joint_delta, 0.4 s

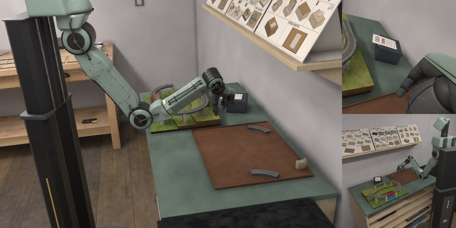R joints -12 25 97 37 -96 -34, 603 264 149, -10 17 -98, 47 88 10, 25, tips 19 26 149, 20 87 150, 8 53 90, -13 48 80. Torso joints 705. Base. Camera 744 -1348 876, -21 88 -42, 98 20 -6

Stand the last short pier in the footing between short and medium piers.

R539494507473551616499t500500500i500500500m500500500r500500499 B500500500
